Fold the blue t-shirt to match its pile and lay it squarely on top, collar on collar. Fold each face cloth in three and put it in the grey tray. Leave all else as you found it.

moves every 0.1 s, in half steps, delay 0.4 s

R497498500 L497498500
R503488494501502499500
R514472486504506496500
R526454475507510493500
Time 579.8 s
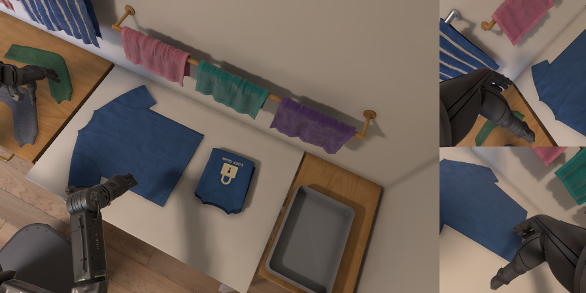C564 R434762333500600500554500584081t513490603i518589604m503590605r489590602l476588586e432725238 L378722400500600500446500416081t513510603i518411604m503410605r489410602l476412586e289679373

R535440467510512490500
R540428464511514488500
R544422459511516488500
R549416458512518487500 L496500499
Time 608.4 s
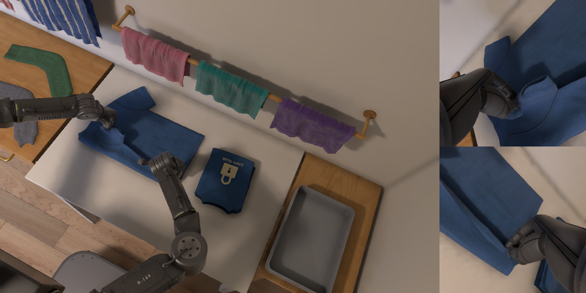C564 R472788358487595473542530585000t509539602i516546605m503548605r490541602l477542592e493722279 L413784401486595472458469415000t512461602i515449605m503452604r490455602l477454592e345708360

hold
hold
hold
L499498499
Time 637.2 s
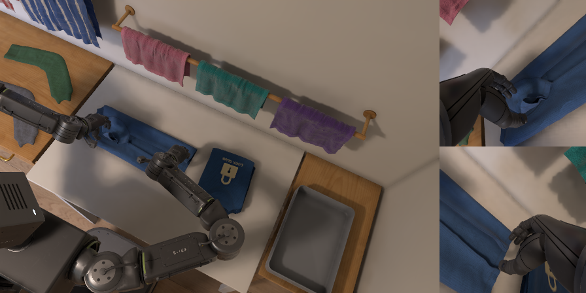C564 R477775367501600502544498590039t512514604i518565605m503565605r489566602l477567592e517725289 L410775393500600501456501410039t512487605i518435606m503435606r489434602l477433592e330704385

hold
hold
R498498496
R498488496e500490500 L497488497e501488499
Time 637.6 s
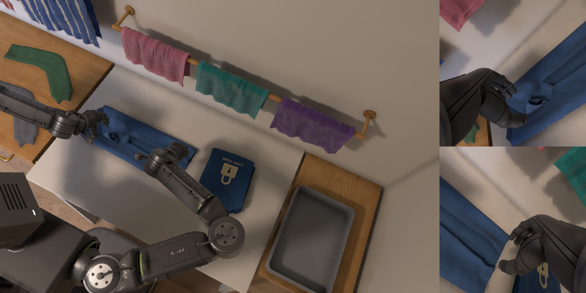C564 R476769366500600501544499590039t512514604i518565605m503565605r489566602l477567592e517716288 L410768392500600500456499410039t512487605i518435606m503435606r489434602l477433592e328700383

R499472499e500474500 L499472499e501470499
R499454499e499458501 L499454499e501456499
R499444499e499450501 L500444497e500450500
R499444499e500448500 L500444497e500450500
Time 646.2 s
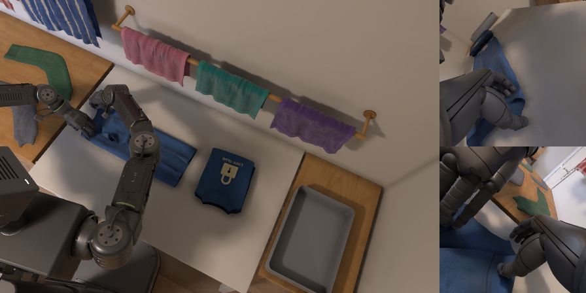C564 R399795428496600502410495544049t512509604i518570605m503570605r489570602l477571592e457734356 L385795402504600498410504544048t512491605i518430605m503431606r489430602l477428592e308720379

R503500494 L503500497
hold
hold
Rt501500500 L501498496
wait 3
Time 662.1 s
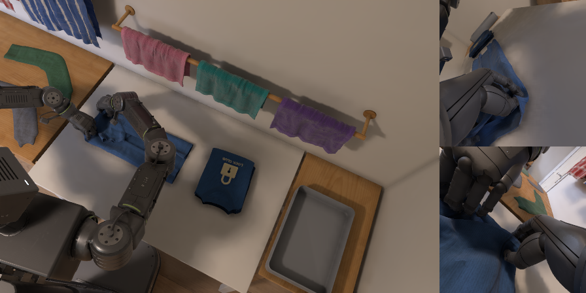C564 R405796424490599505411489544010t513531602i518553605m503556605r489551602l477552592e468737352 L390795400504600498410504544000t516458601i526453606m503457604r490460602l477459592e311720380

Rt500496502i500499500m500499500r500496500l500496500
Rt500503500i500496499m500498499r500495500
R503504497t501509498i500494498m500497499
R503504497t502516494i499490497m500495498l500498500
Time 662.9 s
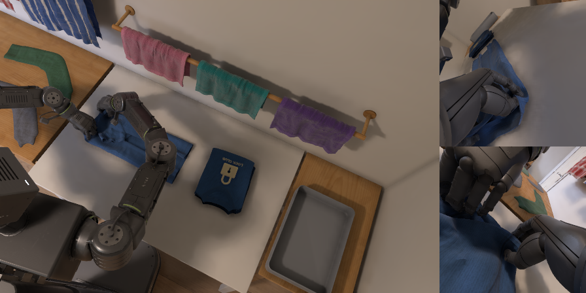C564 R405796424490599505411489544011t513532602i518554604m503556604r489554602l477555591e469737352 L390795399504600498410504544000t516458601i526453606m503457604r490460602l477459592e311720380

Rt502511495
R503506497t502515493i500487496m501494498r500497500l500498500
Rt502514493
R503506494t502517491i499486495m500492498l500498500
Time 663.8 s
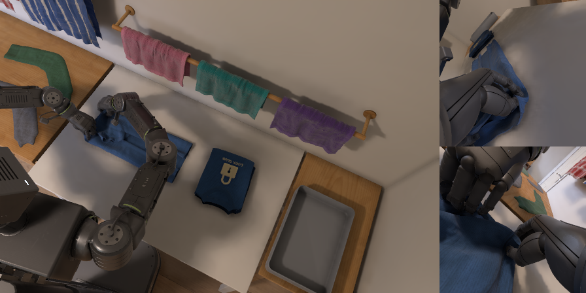C564 R405796423490599505411488544001t513539601i517552604m503552604r489550603l476550591e469737352 L390795400504600498410504544000t516458601i526453606m503457604r490460602l477459592e311720380

R506508494r501498499
hold
R504506496
Rr500498500
hold
Rm500492497
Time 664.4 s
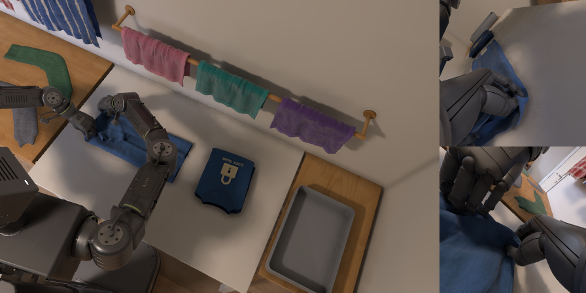C564 R406796423489599505411488544000t513539601i516552605m503552605r489549603l476549591e470737351 L390795400504600498410504544000t516458601i526453606m503457604r490460602l477459592e311720380

hold
Ri501483494
hold
Rm501492497
R503508497t502520489r500498499l501499500
Rm501491497
Rt502520489
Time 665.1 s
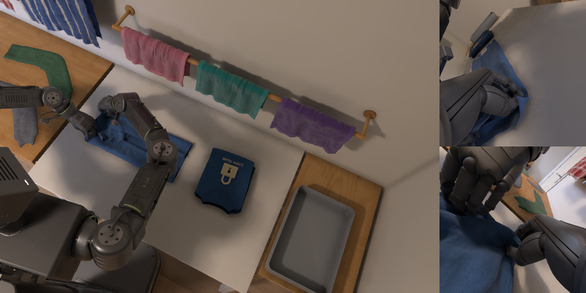C564 R406796423489599505411488544000t514539601i518552605m503551605r489548603l476549591e470737351 L390795400504600498410504544000t516458601i526453606m503457604r490460602l477459592e311720380

hold
R504500496i497483493r500498500l500499500 L501494499
R506484494501498501500t502521488 L503478497501500501500
R507466493502498504500 L507460496502500504500
R510452493503500506500m500491496 L510448493m501506497
R513444490504500507500 L513442490503500506500
R517444488504500507500m500491496 L517442488
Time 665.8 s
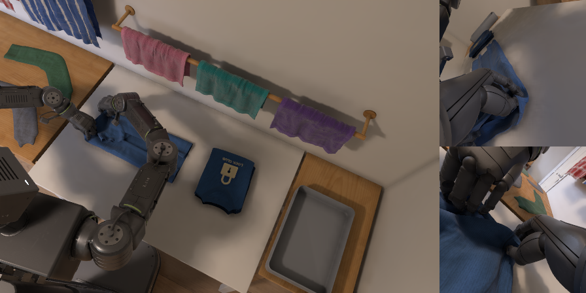C564 R406795423490599505411488544000t514540601i519551605m504551605r489547603l477547591e470737351 L390795400504600498410504544000t516458601i526453606m503457604r490460602l477459592e311720380

R520444488504500507500 L521444487503500506500e511464508
R522446488502500507500 L525446485503500506500
R527448487502500507500 L529446484503500506500
R531452482502500507500 L531448482502500504500
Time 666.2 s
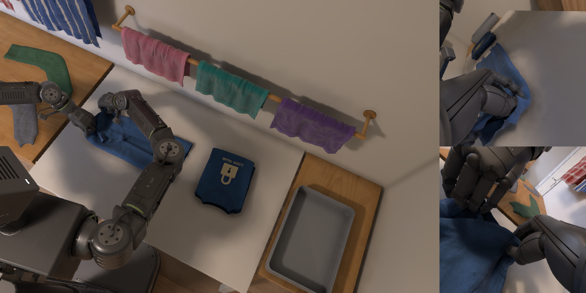C564 R408788422486599507411485543000t514540601i518552605m504551605r489547603l477547591e475735350 L391786399501600500410501544000t515457601i526453606m503457604r490460602l477459592e310716380

R532452481504500507500 L535450481502500504500
R536452479504500507500 L539452479502500504500e531468511
R539454479504500507500e543484478 L542454477503500506500e537464511
R543458478502500507500 L545458476e540464510
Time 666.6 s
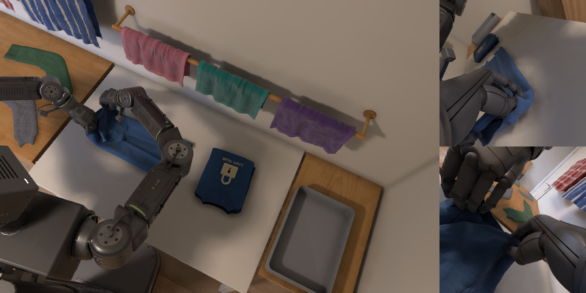C564 R411779421482598509412480543000t514540601i518552605m504551605r489547603l477547591e481732348 L396777397498600501410498544000t515457601i526453606m503457604r490460602l477459592e312710381

R545460476502500507500 L546460475502500504500
R548464476502500507500 L549462475502500504500
R548466476503500506500 L552466472503500506500
R549470475504500507500 L553468471
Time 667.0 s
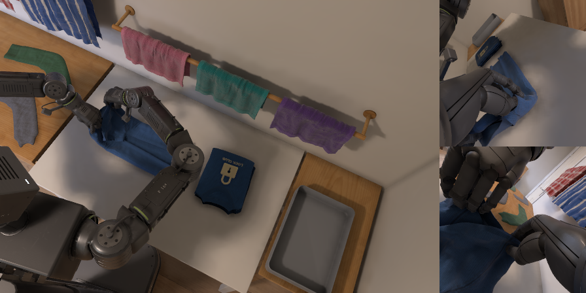C564 R418771418478597511413476542000t514540601i518552605m504551605r489547603l477547591e489729344 L402769394495600503410494544000t515457601i526453606m503457604r490460602l477459592e316704383

R550472474504500507500 L553472471503500503500
R552476472502500507500 L555476469503500503500
R546482475503498506500 L548480474502500504500
R529490484 L532488481e538484503
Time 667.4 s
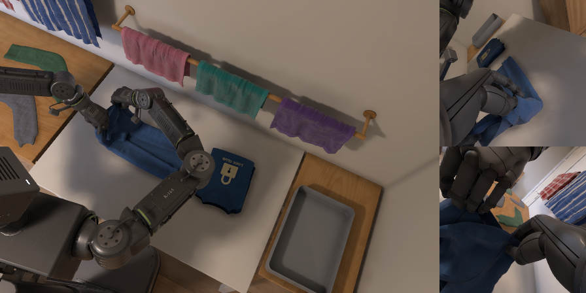C564 R426764414475596513414472542000t514540601i518552605m504551605r489547603l477547591e497727339 L411762389492600504411491544000t515457601i526453606m503457604r490460602l477459592e324698384

R513494493501500501500
hold
L497500500501500499500
hold
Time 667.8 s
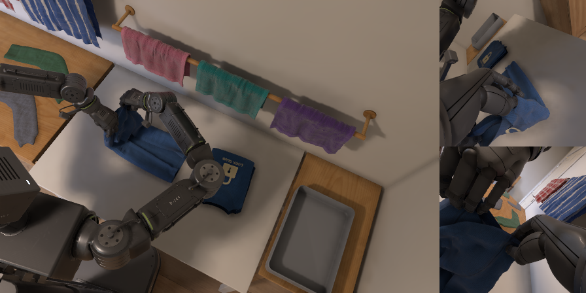C564 R434761410471594515415467541000t514540601i518552605m504551605r489547603l477547591e503728332 L420759385490599505411489544000t515457601i526453606m503457604r490460602l477459592e333694386

hold
hold
hold
hold
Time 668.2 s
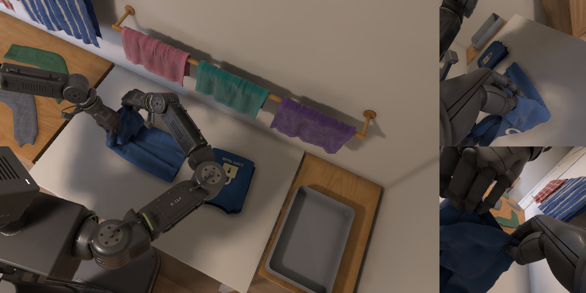C564 R435760410470594515415467541000t514540601i518552605m504551605r489547603l477547591e504728331 L421758385490599505411489544000t515457601i526453606m503457604r490460602l477459592e335693386

R497498500 L496498499
hold
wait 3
R517492488500500503500 L520496488500500503500
R536486479502500507500 L541492478502500504500
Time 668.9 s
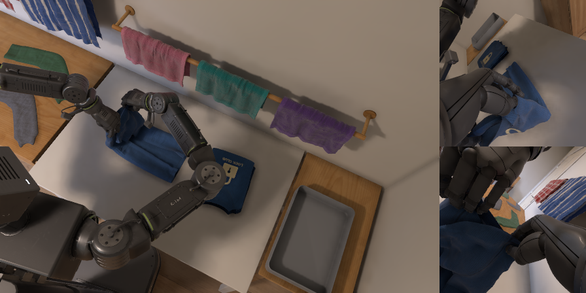C564 R435760410470594515415467541000t514540601i518552605m504551605r489547603l477547591e504728331 L421758385490599505411488544000t515457601i526453606m503457604r490460602l477459592e334693386

R552484472503500508500 L556490471503500506500
R556490471504500507500e529504458 L560492466503500506500
R555496472503500506500e526500461 L559496468503500506500
R552500472503500506500r501498499 L555502469
R550504474502500507500 L553506471503500503500e568492493
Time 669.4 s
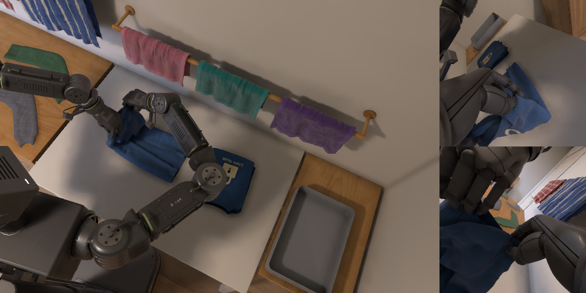C564 R437759409469594515416466541000t514540601i518552605m504551605r489547603l477547591e506728329 L423758384489599505411487544000t515457601i526453606m503457604r490460602l477459592e338692386

R550508474502500507500 L553510471503500503500
R550512474503500506500r500499500 L552512472503500506500
R549516475503500506500 L550516474
R545520476504500507500 L548520474503500503500
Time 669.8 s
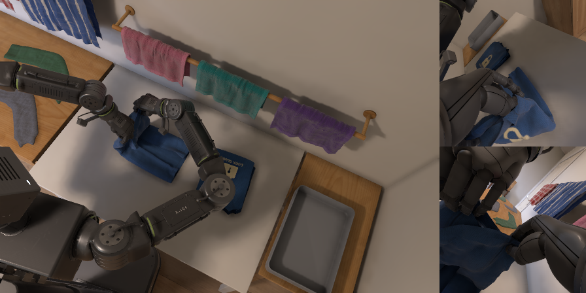C564 R447758404465592517417461541000t514540601i518552605m504551605r489546603l477547591e511729321 L434757378485599507412483544000t515457601i526453606m503457604r490460602l477459592e349690386

R542522477504500507500 L546524475503500503500
R541526478503500506500 L542528477504500504500e559510485
R539528479503500506500 L539530477503500506500
R535534481502500507500 L536534479
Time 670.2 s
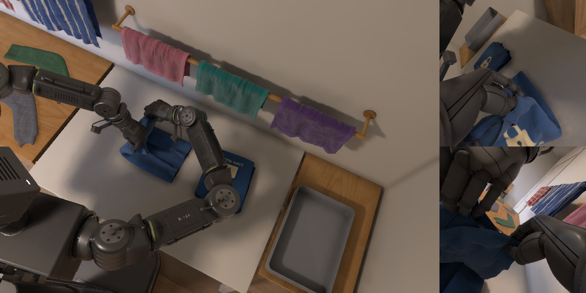C564 R456760400462590519419457540000t514540601i518552605m504551605r489546603l477547591e514731314 L443759374482598508412480543000t515457601i526453606m503457604r490460602l477459592e361690384

R534536482502500507500 L535536481503500503500e544540492
R529538484503500506500 L531540482503500503500e537554496
R525540485503500506500 L528542482504500504500e534560496
R522542485503500506500 L522544485e531562497
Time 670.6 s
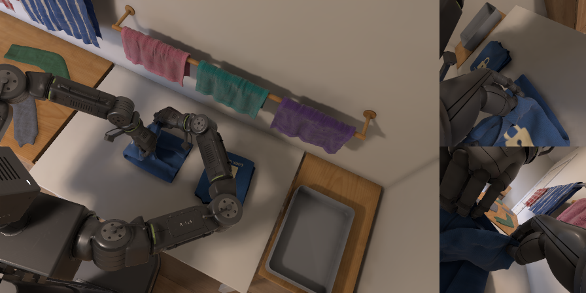C564 R464765396458588521421453539000t514540601i518552605m504551605r489546603l477547591e516734308 L451764370479597510413477543000t515457601i526453606m503457604r490460602l477459592e371691382

R520544488503500506500 L520546485503500503500e527562495
R515546490503500506500 L515548490502500504500e523562494
R511548491503500506500 L513550490503500506500e521562492
R507552493503500506500e492516500 L508552494e520562491
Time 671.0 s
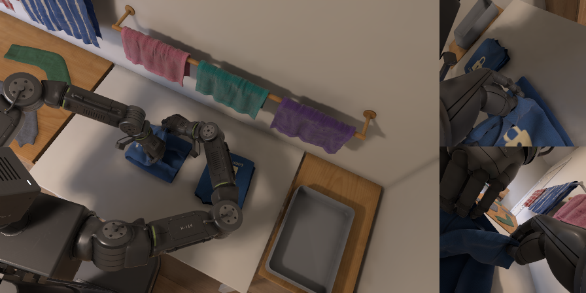C564 R469771393454586522423449538000t514540601i518552605m504551605r489546603l477547591e516737304 L457771367476597511413474543000t515457601i526453606m503457604r490460602l477459592e378699380

R504548496503500506500e486526506 L506550494504500504500e514558491
R501532499e489520506 L500534497
R499516499e492516503 L497518497
Re497506503
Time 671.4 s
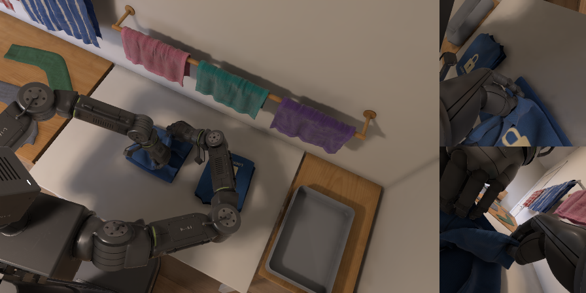C564 R473780392451584524425446537000t514540601i518552605m504551605r489546603l477547591e515741303 L461779365474596512414471542000t515457601i526453606m503457604r490460602l477459592e382709379

hold
hold
R499498499501500501500
hold
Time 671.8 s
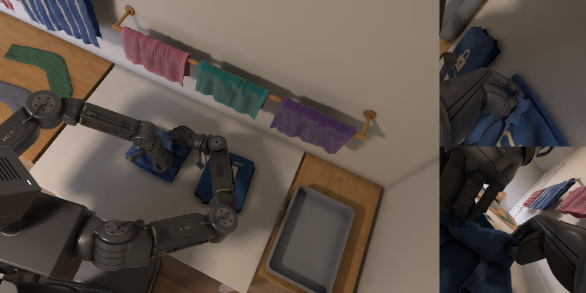C564 R473786392449582525426443536000t514540601i518552605m504551605r489546603l477547591e513744303 L461786365472595514415468542000t515457601i526453606m503457604r490460602l477459592e384717378

hold
R492492503 L492492500499500499500
R485486507500500497500 L484488502497500497500e479508510
R479482510498500496500 L479484505498500496500e469512515
R476482510 L477482506498500496500e473514513
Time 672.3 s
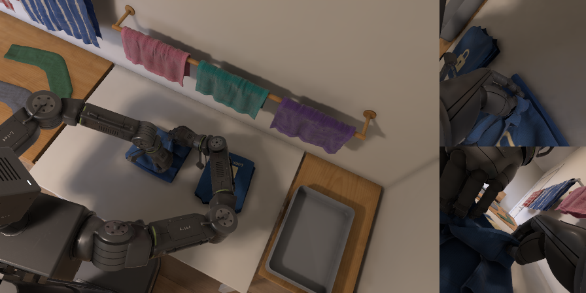C564 R473786391448582525427443536000t514540601i518552605m504551605r489546603l477547591e513745303 L461786365472595514415468542000t515457601i526453606m503457604r490460602l477459592e384717378

R476484510498500496500 L477482506498500496500e471510513
R479486510 L480484503498500496500e476512510
R486496506 L484496502e479518508
R492506503 L490508499e490524502
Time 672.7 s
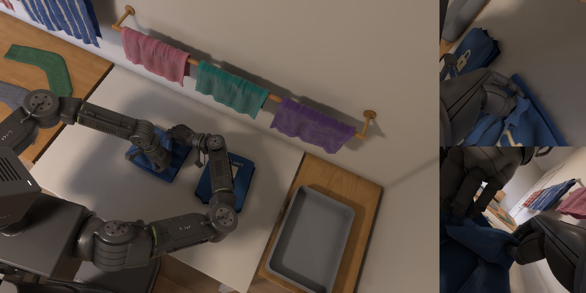C564 R472785393449582525426443536000t514540601i518552605m504551605r489546603l477547591e513744304 L460785365473595513414470542000t515457601i526453606m503457604r490460602l477459592e381718380

R496516502 L494518497
R497518503 L496518496
R499514501 L497512497
R497506500 L496506499
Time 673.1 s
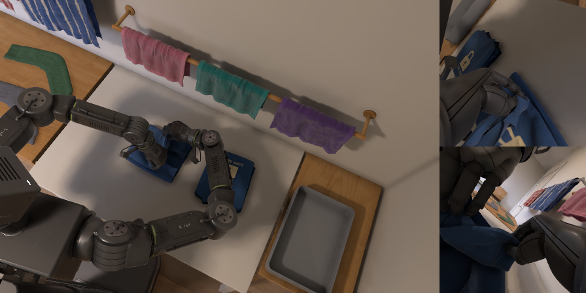C564 R469783395450583524425445536000t514540601i518552605m504551605r489546603l477547591e513743306 L457783366475596512414472542000t515457601i526453606m503457604r490460602l477459592e376719382

hold
hold
hold
R500498497497500494500t503520489 L500498497499500499500
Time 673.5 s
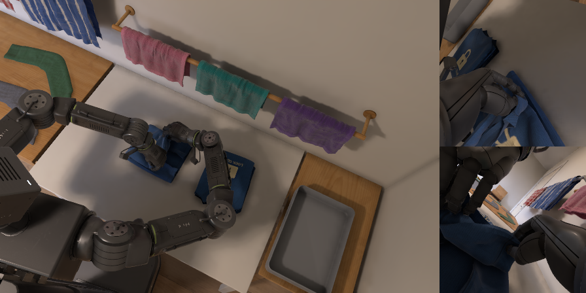C564 R468786395450583524425445537000t514540601i518552605m504551605r489546603l477547591e512745307 L456786366475596512414472542000t515457601i526453606m503457604r490460602l477459592e376723382

R501496499496502490500t501513494i499486495m500493497r500501500l500501500 L500500497497500497500t500487493i491514494m501504498r500498500l500498500
R501496499494502486500t500497501i499496499m500499499r500506500l500506501 L501500496497500494500t498505500i492502498m500495500r500494500l499490501
R501496496493500485500t499488503i499499500m500501500l500506500 L501500496497500494500t498511503i493501499m500495501r500494500l500495500
R503496494493500485500t499480503i500506500m500507500r500507499l499509500 L503498494497500494500t498520504i495497499m500489502r500486501l500489500
R506496494491500483500t499486502i500502500m500502500r500502499l500503500 L506498494496500493500t497519505i497501499m500491502r500493500l501496499
